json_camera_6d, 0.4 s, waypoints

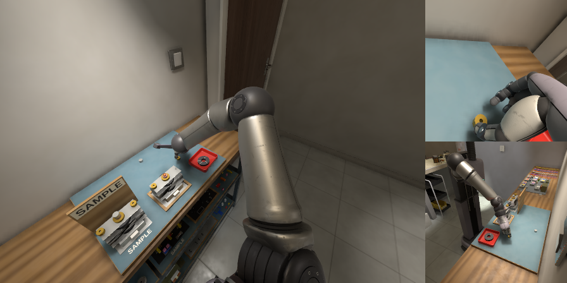R -164 56 718, -31 68 67, 10 -67 73, 18, tips 13 18 104, 13 61 105, 5 37 62, -8 34 55. Base. Camera 584, 0 -74 -67
{"arm": {"position": [-0.164, 0.056, 0.718], "rotation": [-0.945, -0.296, -0.139, 0.103, -0.673, 0.733], "gripper": 0.018, "thumb": [0.013, 0.018, 0.104], "index": [0.013, 0.061, 0.105], "middle": [0.005, 0.037, 0.062], "ring": [-0.008, 0.034, 0.055]}, "base": [0.000, 0.000, 0.000]}

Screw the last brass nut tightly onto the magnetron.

{"arm": {"position": [-0.165, 0.052, 0.715], "rotation": [-0.966, 0.166, -0.199, -0.259, -0.650, 0.714], "gripper": 0.019, "thumb": [0.013, 0.019, 0.104], "index": [0.013, 0.060, 0.105], "middle": [0.005, 0.037, 0.062], "ring": [-0.008, 0.034, 0.055]}, "base": [-0.001, 0.000, 0.001]}
